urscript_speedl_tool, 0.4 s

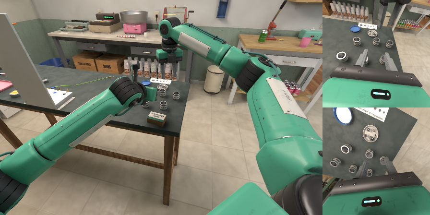R 36 332 682, 0 100 0, 96 0 29, 50. L -40 346 550, 31 50 81, 94 -1 -35, 50. Camera 1267, 0 62 79, 100 0 0

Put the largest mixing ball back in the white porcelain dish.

speedl(in_tool([-0.071, 0.009, -0.050, 0.00, 0.00, 0.00]), a=5) # right
rq_move(138) # right
speedl(in_tool([0.000, 0.000, 0.000, 0.00, 0.00, 0.00]), a=5) # left
rq_move(139) # left
